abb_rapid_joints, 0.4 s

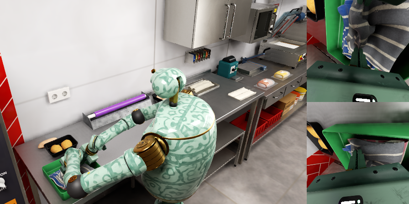R joints 60 0 -87 68 51 -82 26, 538 46 61, 55 4 -84, -81 28 -51, 3. L joints 60 33 -82 84 -154 65 113, 563 160 61, 48 -13 -87, -82 30 -49, 2. Torso joints 522. Base. Camera -271 948 1105, 33 -81 -48, -92 -39 3
T_ROB_R: MoveAbsJ [60.3,0.4,-86.5,67.6,51.4,-81.8,26.1], vmax, fine, tool0;
T_ROB_R: g_MoveTo 2.7;
T_ROB_L: MoveAbsJ [60.2,33.1,-82.0,83.8,-153.9,64.9,113.1], vmax, fine, tool0;
T_ROB_L: g_MoveTo 2.2;
Set_torso [522.0];
Set_base [0.0,0.0,0.0];

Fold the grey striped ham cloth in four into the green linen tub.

T_ROB_R: MoveAbsJ [59.7,0.2,-86.9,67.2,50.7,-81.2,26.4], vmax, fine, tool0;
T_ROB_R: g_MoveTo 0.5;
T_ROB_L: MoveAbsJ [60.6,32.8,-83.6,83.2,-153.5,63.6,114.4], vmax, fine, tool0;
T_ROB_L: g_MoveTo 0.8;
Set_base [-0.1,0.0,0.0];
